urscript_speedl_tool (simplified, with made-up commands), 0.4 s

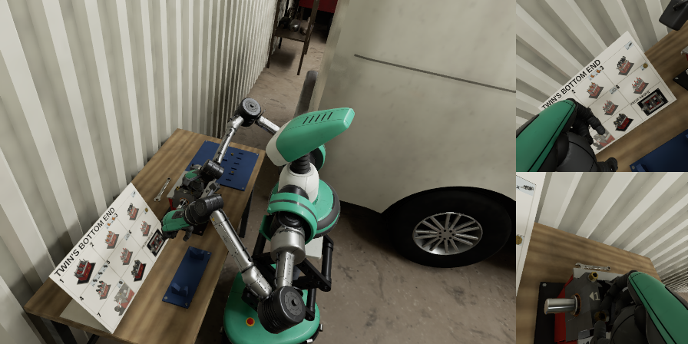R -139 930 948, 0 100 1, -68 -1 74, 9, tips 16 29 107, 18 61 108, 7 45 63, -10 43 56, -22 42 51. L -140 830 644, 0 100 -1, 97 0 -24, 22, tips 15 -21 124, 15 -72 125, 6 -43 74, -10 -40 66, -21 -39 60. Base. Camera 1112, 9 63 77, 99 -14 0

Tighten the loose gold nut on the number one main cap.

right: speedl(in_tool([0.003, 0.003, -0.001, -0.01, 0.00, -2.19]), a=5)
right: rq_move(235)
right: set_thumb([0.003, 0.004, -0.002])
right: set_index([0.001, 0.003, 0.000])
right: set_middle([0.000, -0.004, 0.021])
right: set_ring([0.001, -0.006, 0.016])
right: set_little([0.001, -0.006, 0.014])
left: speedl(in_tool([0.000, 0.000, 0.000, 0.00, 0.00, 0.00]), a=5)
left: rq_move(196)
left: set_thumb([0.000, 0.000, 0.000])
left: set_index([0.000, 0.000, 0.000])
left: set_middle([0.000, 0.000, 0.000])
left: set_ring([0.000, 0.000, 0.000])
left: set_little([0.000, 0.000, 0.000])
set_base([0.000, 0.000, 0.000])
